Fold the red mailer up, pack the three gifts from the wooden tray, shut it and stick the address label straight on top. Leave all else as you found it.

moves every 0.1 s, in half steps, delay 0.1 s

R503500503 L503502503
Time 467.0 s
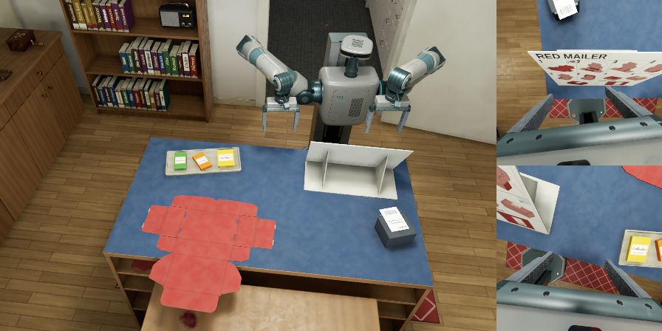C546 R534809612500600500400500498128e499747690 L641784582500600500400500498128e696736645

R501498501 L503498503
R501492501e503488497 L503492503e494494497
R501482501e503478497 L503482503e494482497
R503470503e503466497 L503472503e494470497
R503458503e503456497 L503460503e494460497
R503448503e503448497 L503450503e493454496
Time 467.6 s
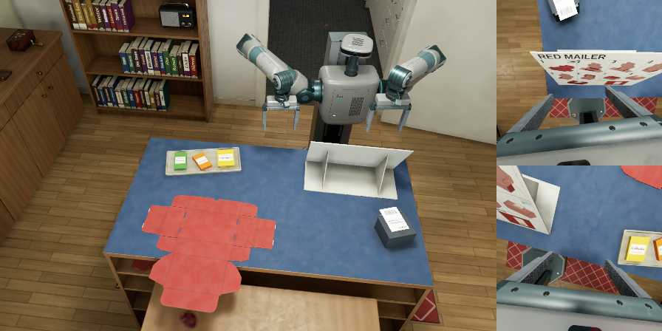C546 R533806612500600500400500498128e499745690 L641782582500600500400500498128e696734645

R503440503e506442497 L500440503e490450496
R503438503e507440499 L501440504e490448496
R501440501e506440497 L503440503e490448498
R501444501e506442497 L503444503e493448499
R501446501e503444497 L503446503e493448496
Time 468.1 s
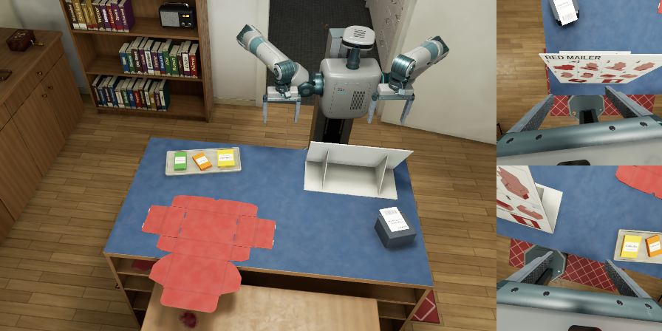C546 R534792612500600500400500498128e499731690 L641768582500600500400500498128e696720645

R503448503e503444497 L503448503e494448497
R503446503e503444497 L503448503e494448497
R503448503e503444497 L503450503e494448497
R503448503e503444497 L503448503e494448497
R503446503e503444497 L503448503e493448496
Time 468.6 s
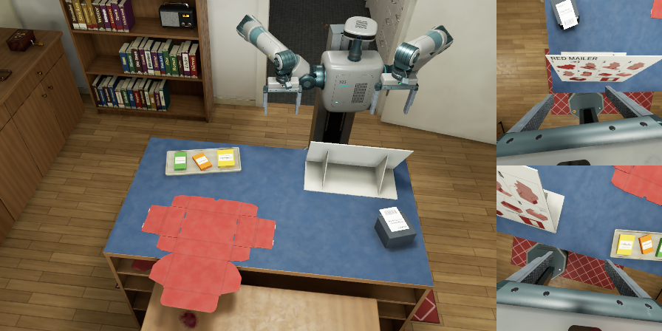C546 R534781612500600500400500498128e499719690 L641756582500600500400500498128e696709645

R503448503e503444497 L503448503e494448497
R501446501e504444496 L503448503e493450496
R501450501e504446496 L503450503e494450497
R501448501e504446496 L503450503e493450496
R503448503e503444497 L503448503e493450496
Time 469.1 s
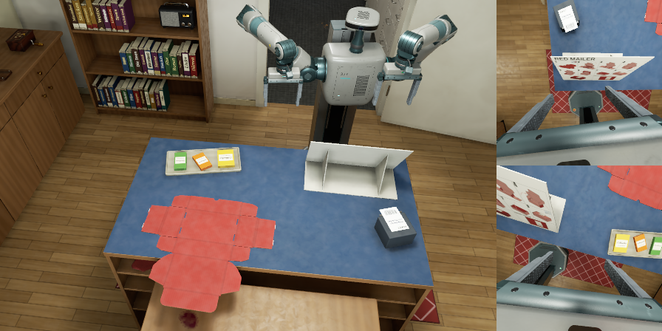C546 R533770612500600500400500498128e499710690 L641746582500600500400500498128e696700645

R503448503e503444497 L503448503e493448496
R503448503e503444497 L503448503e494448497
R503448503e503444497 L503448503e494448497
R503446503e503444497 L503448503e494448497
R503446503e504442496 L503448503e493448496
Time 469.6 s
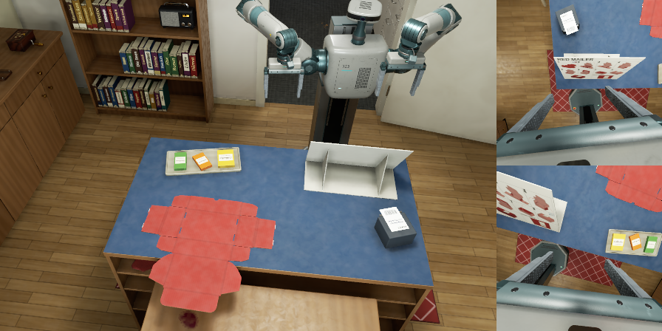C546 R534759612500600500400500498128e499699690 L641735582500600500400500498128e696688645

R503446503e504442496 L503446503e493448496
R503446503e504442496 L501446504e493448496
R501450504e503444497 L501450504e494448497
R501458504e501448496 L503460503e497448497
R503468503e500458494 L504470504e499458496
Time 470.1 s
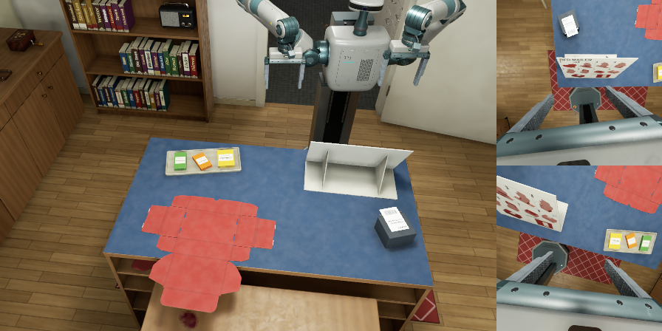C546 R534746612500600500400500498128e499685690 L641722582500600500400500498128e696674645

R503480503e501472496 L503482503e497474497
L503492503
hold
hold
hold
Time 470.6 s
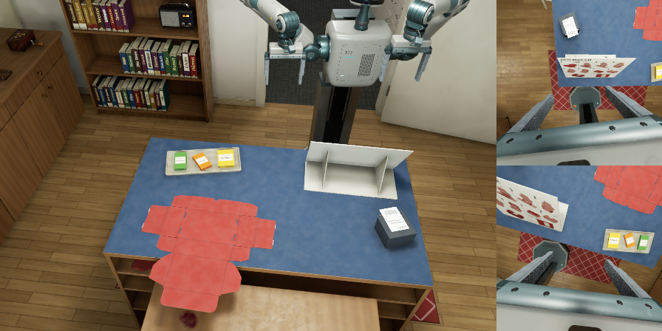C546 R534743612500600500400500498128e499681690 L641719582500600500400500498128e697670645

hold
B499499500
B498496501
B497492503
B496489504
B494485504
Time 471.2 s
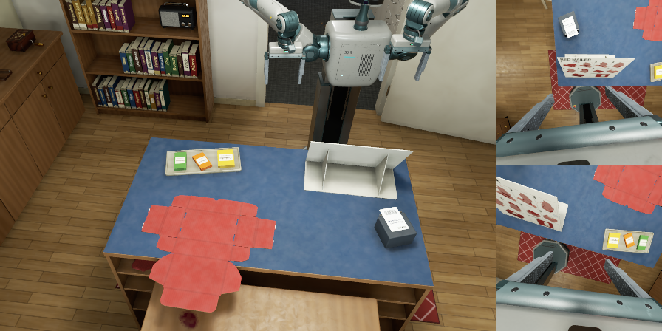C546 R533743612500600500400500498128e497681690 L640719583500600500400500498128e695670646

B493482505
R500500503 B491479507
B490475508
B489472509
B488469509
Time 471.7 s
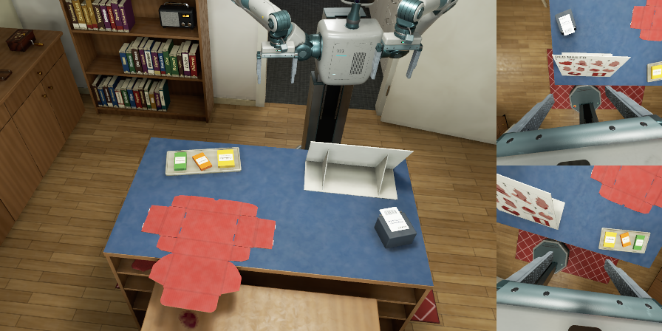C546 R525743614500600500400500496128e488681691 L633719587500600500400500496128e686670651

B486466510
B485462511
B484460513
B483457513
B482454514
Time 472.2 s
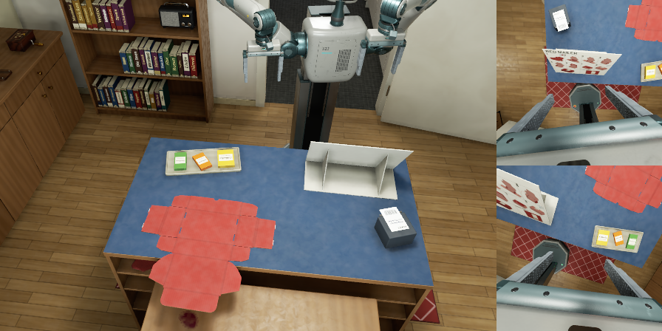C546 R510743617500600500400500492128e470681692 L619719594500600500400500492128e670670660

B481451515
B480449516
B479447516
B478444517
B477442518
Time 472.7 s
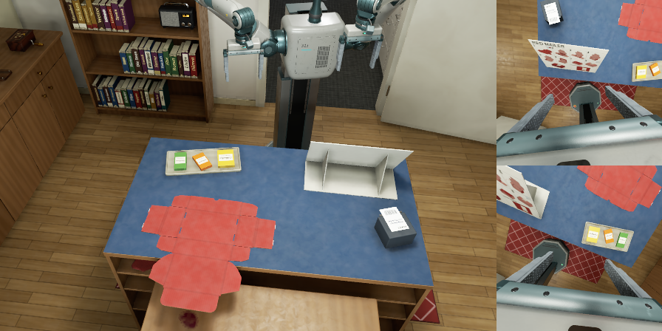C546 R490743619500600500401500486128e446681692 L600719603500600500401500486128e647670672

B477440519
B476438519
B475436519
B474435520
B474434520
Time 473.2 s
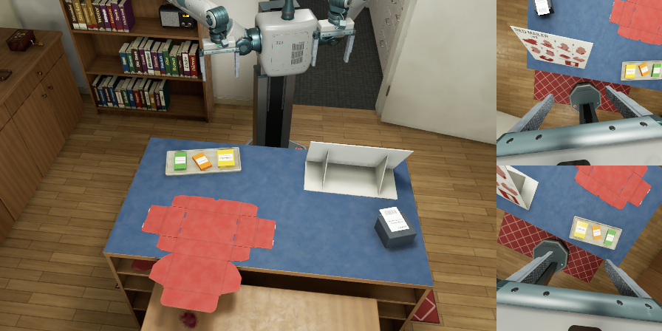C546 R462743621500600500402500479128e409681690 L573719614500600500402500479128e612670687

B474433520
B474432521
B473430522
B473429522
B473429521
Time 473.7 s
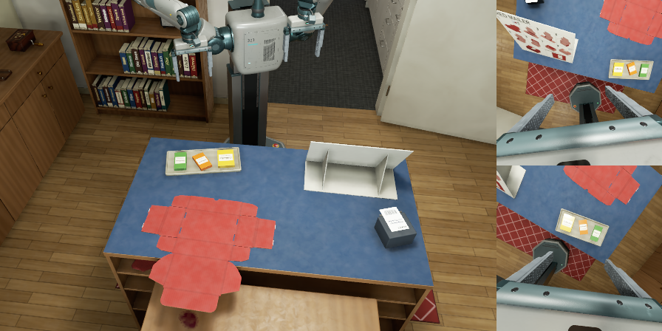C546 R434743621500600500404500471128e375681686 L545719622500600500404500471128e577670699

B473429521
B472429522
B472429522
B473429522
B473429522
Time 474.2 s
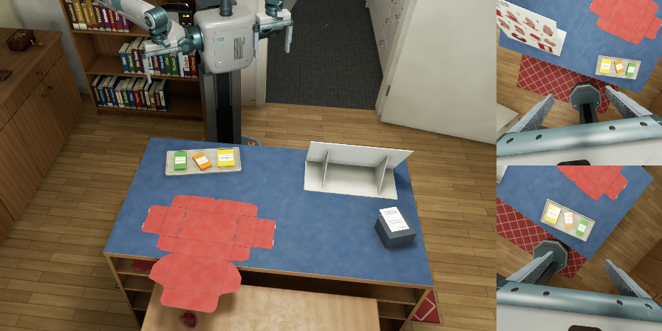C546 R407743619500600500407500464128e348681680 L518719628500600500407500464128e548670706

B473430522
B473431521
B473432521
B473432521
B474433520
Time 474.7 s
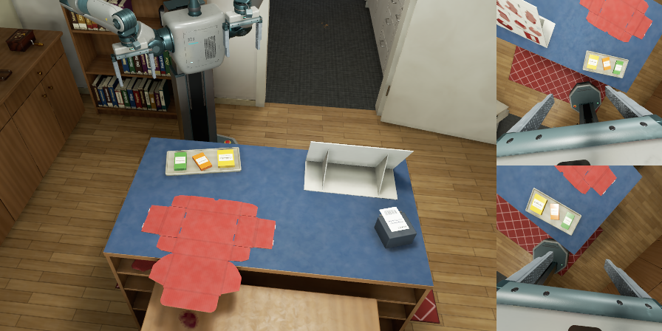C546 R375743614500600500410500456128e308681668 L485719633500600500410500456128e505670714

B475435519
B476437519
B476438519
B477440519
B477442518
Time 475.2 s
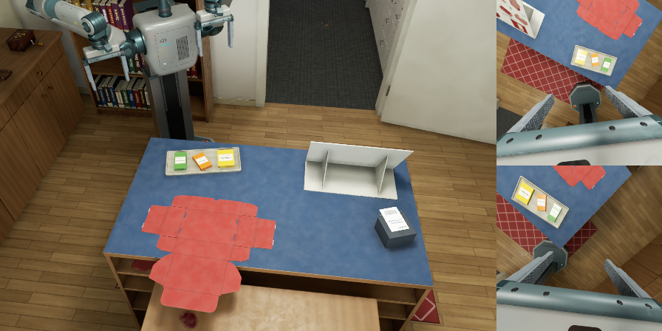C546 R352743608500600500413500450128e284681659 L460719634500600500413500450128e479670716

B478444517
B478446516
B479449515
B481452515
B483455515
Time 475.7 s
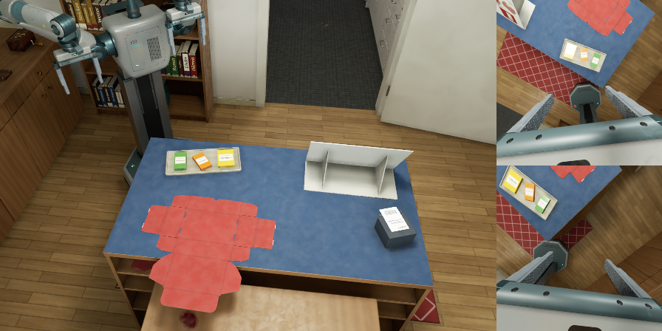C546 R327743602501600500417501445128e263679647 L433718635501600500416501445128e452672717

B484457514
B484459512
B484462511
B485465511
B487468510
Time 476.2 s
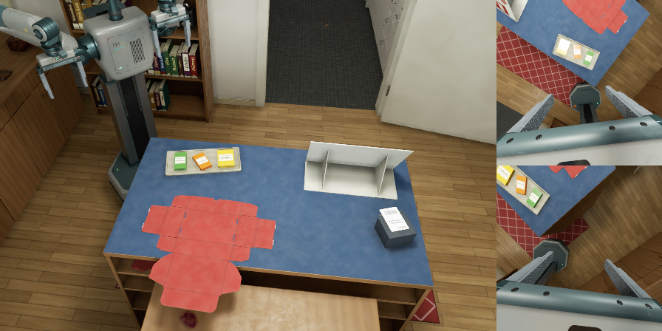C546 R311743595501600500420501440128e241679636 L415718633501600500420500441128e426672716

B489472509
B491476508
B493480508
B495483506
B495486504
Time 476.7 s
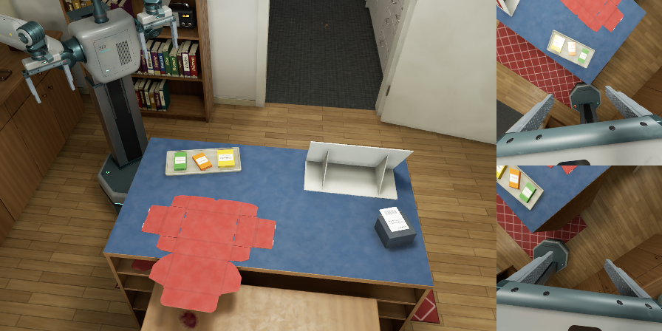C546 R301743591500600500422501438128e232679630 L405718632500600500422500438128e414671716

B496490502
B496492502
hold
B499496501
B501494502
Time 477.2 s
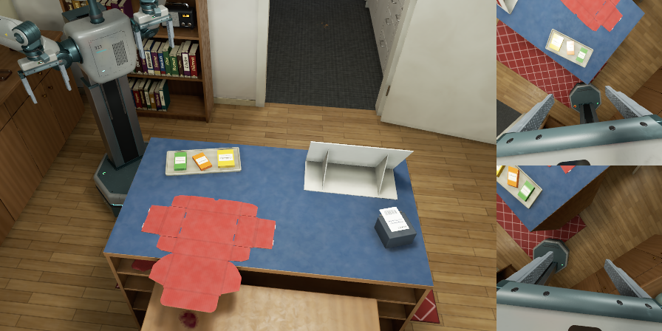C546 R299743589500600500422500437128e229679628 L402718631500600500422500437128e410672715

B502489505
B504484509
B506478512
B507472514
B508467517
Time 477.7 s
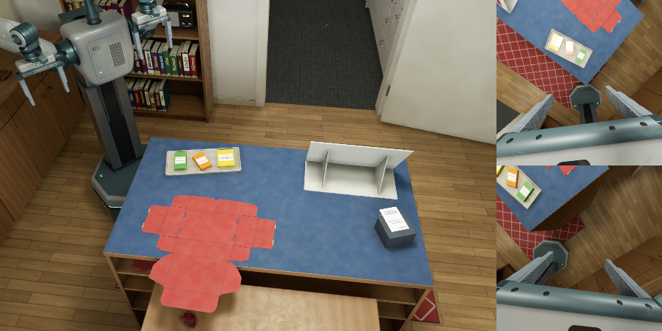C546 R299743584500600500424500435128e227679621 L401718629500600500424500435128e406672711

B510462520
B512457522
B513453524
B514449527
B516445529
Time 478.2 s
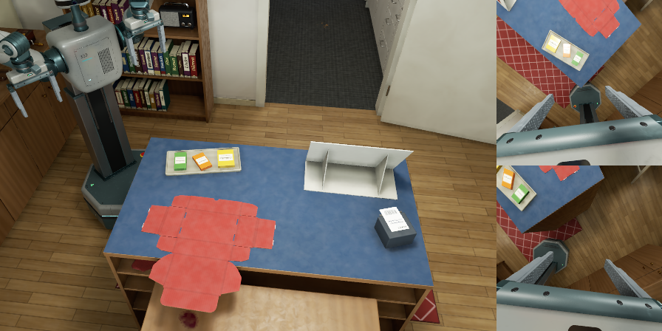C546 R298743563500600500429500429128e223679591 L395718617500600500429500429128e393672698

B517442530
B517440531
B517438533
B518436534
B519434534
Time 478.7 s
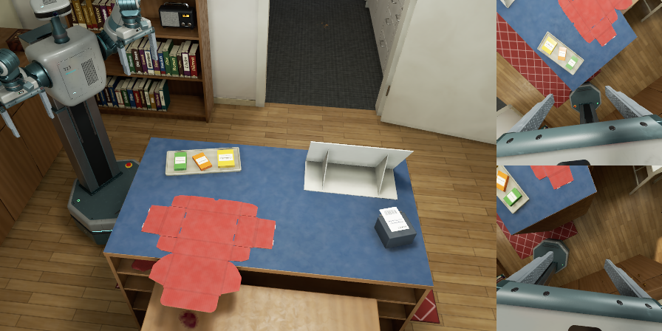C546 R299743539500600500437500422128e222679562 L391718602500600500437500422128e381672685

B519433535
B519433535
B519434535
B519435534
B518436533
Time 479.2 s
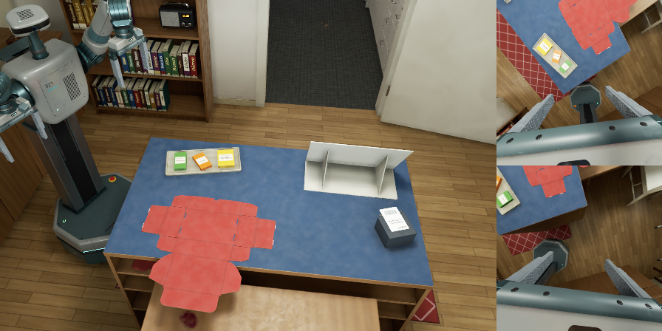C546 R306743505500600500449500414128e227679514 L387718581500600500449500414128e365672660

B517438532
B517441531
B516444530
B515447528
B514450526
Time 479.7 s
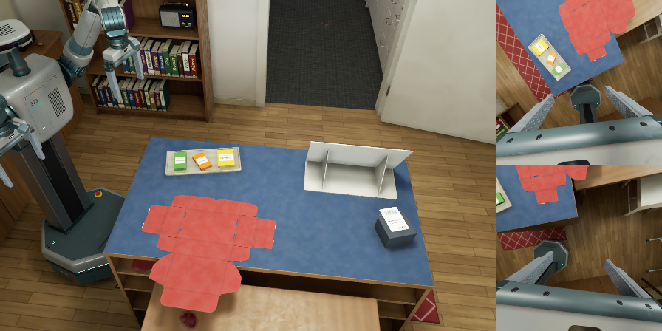C546 R314743479500600500459500409128e235679479 L387718564500600500459500409128e355672640

B513455523
B512460521
B511464518
B510469515
B509475513
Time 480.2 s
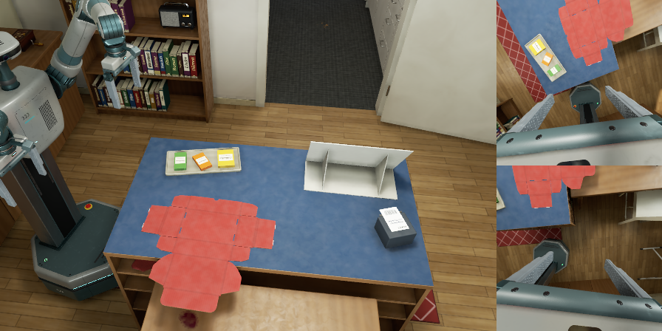C546 R322743463500600500466500406128e240679460 L387719554500600500466500406128e350671628

B507481510
B505486507
B503491504
hold
hold
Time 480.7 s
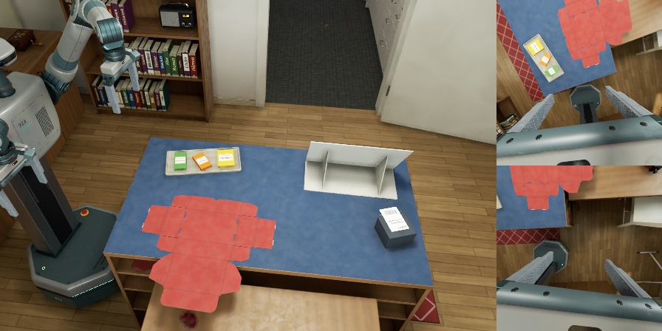C546 R326743455500600500470500405128e243680449 L388718548500600500470500405128e348671621

hold
hold
hold
hold
B500496502
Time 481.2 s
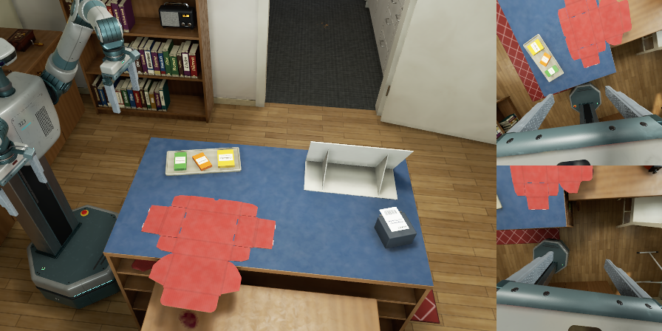C546 R326743455500600500470500405128e243680448 L388718548500600500470500405128e348671621

B501488505
B503477510
B505466514
B506457517
B507450520
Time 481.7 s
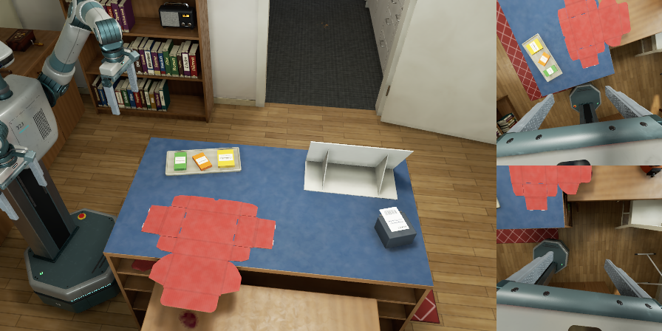C546 R328743448500600500473500404128e246680434 L387719542500600500473500404128e344671610

B508444523
B508441526
B507440526
B507442525
B506445524
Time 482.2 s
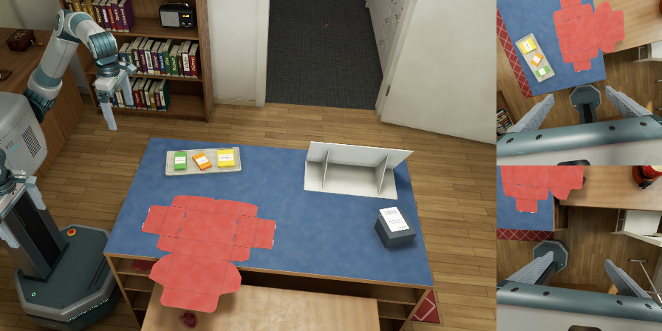C546 R337743424500600500481500402128e254681403 L388719523500600500481500402128e337671587

B505450522
B504457518
B503467514
B502477510
B502488506
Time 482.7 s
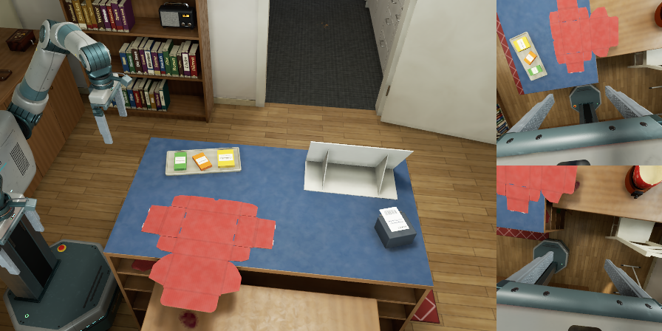C546 R342743407500600501487501401128e260681385 L387719509500600501487501401128e332670574

hold
hold
hold
hold
hold
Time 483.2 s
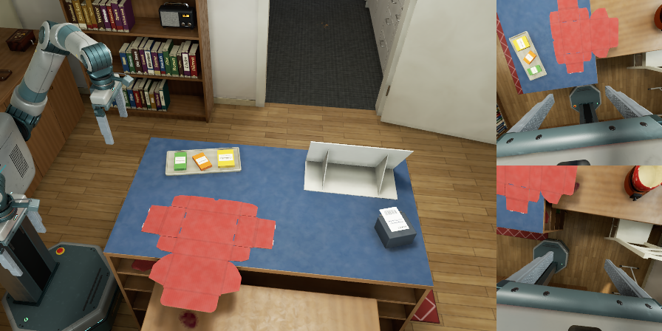C546 R344743407500600500489500401128e262681382 L387719509500600500489500401128e332670571

hold
hold
hold
hold
hold
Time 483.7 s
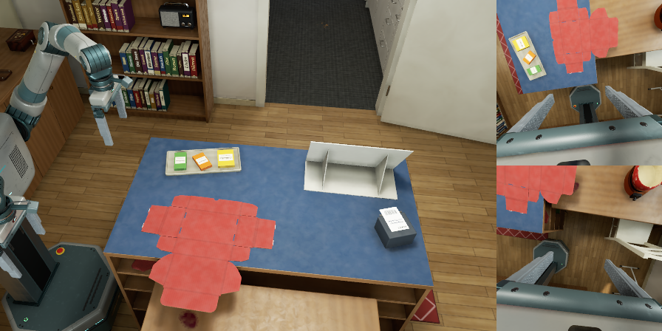C546 R344743406500600500488500401128e262681382 L387719508500600500489500401128e332670571

hold
R501500496500502497500 L497504503
R519506468497506486500 L501526513
R542510434495514469495 L505556523
R568510389491520450500 L509592535
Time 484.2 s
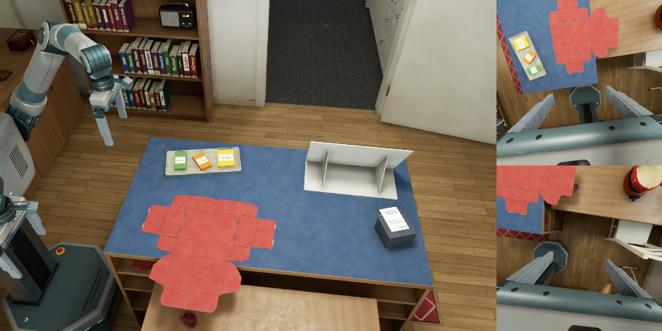C546 R345744404502600500487500401128e261682381 L387720509500600500489500401128e332670572

R587506354489526438494 L512618541500502500500
R595500334487526432500 L514632545e544542571
R594494330485524431497 L515638547500502500490e546546567
R588488338482520430500 L515638550e543546558
R581482348481516432497 L515640550500502500487e538544550
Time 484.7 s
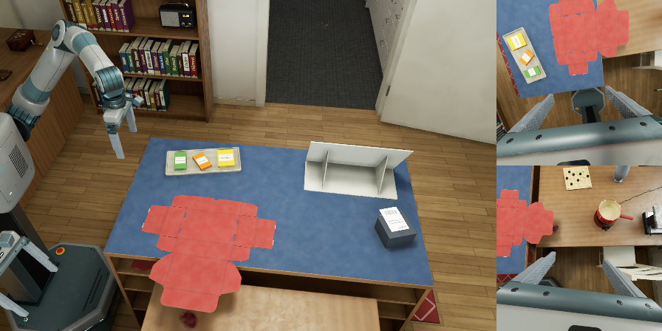C546 R364745371546588488470502405117e249702366 L391748518500600501488500401118e341678588

R572480362481512435500 L512638550e549560553
R568480375482508436497 L514638548499502499488e553570554
R565480395482504439500 L515638550e550570549
R563480413481498440497 L516638548499502499488e548572543
R562482434478494443500e512650463 L514638548e550582543
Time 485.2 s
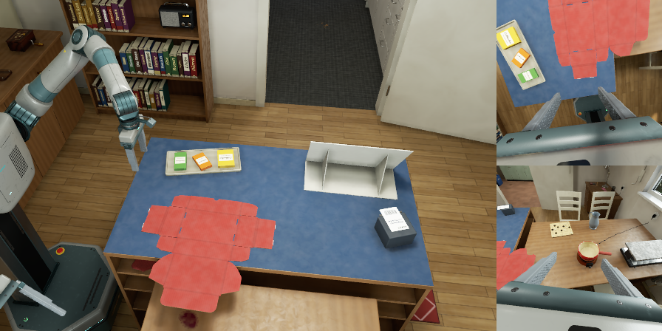C546 R380742343579556475466506406108e244729354 L395778528500600500486500401081e351691599

R560484455479490445497e512624475 L514640548500502500488e553598546
R561484482479486447500e509586486 L514640548
R559486506478482449497 L515640550500500500491e543596536
R558490533477476453500 L515638550e541602536
R556494557476472456497 L515634547499502499500e538614541
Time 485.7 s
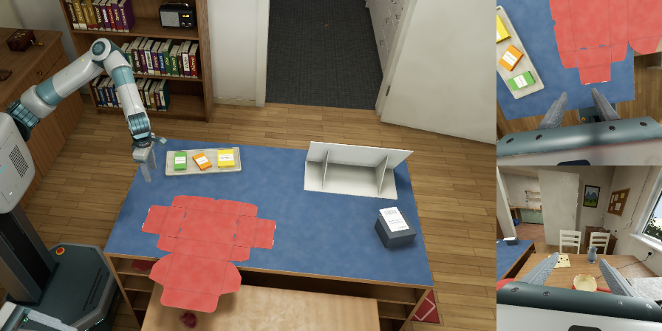C546 R393739335596518478477503403102e246747351 L398808538500600500486500401060e361712608

R556498583475466457500 L512620541
R554502607475462460496 L511598534
R548508632474458462500 L505560523
R542514652474454464497
R533520672471450467500
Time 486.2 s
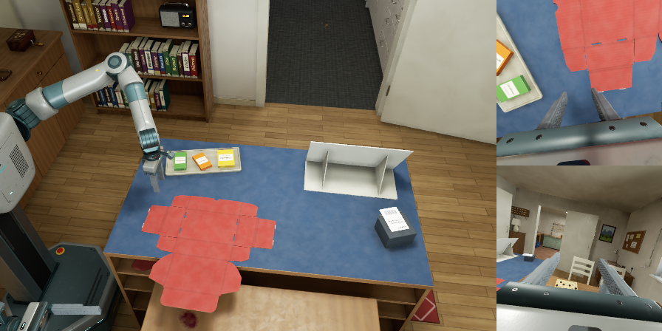C546 R406739356599487504502488401092e256765350 L401830545500600500485500401060e365726613

R526524690469448469497
R516530708468444470500 L497498503500500500500
R507540722465442473497
R496548730462438476500
R483560735459436478497
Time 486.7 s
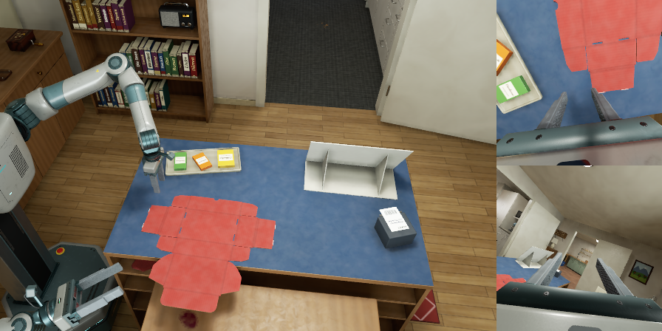C546 R411746393587473542531465412086e269778353 L401830545500600500485500401060e365726613

R469572734456434481500
R456584733455434482497
R446596726451434484500
R438606717446434485497
R430618700441436488500
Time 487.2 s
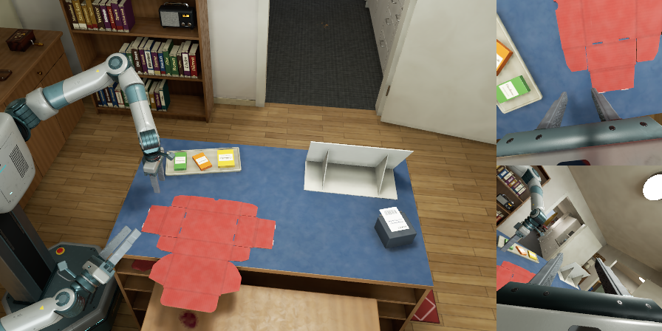C546 R404764447549485586559433455077e294783361 L401830545500600500485500401060e365726613

R424628683438436488497
R423636659434438489500
R426640636431442489497
R434644610424446488500
R441644586422448486497
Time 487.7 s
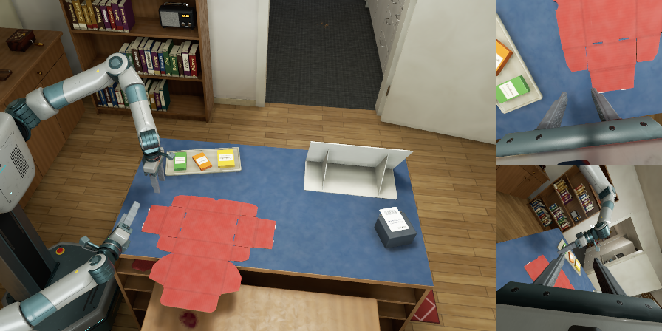C546 R391789481509522597561421512071e312779370 L401830545500600500485500401060e365726613

R454638556418452485500
R468630534414456483497
R487616507411462481500 L499498501
R504600487410466476497
R523578469408472472500
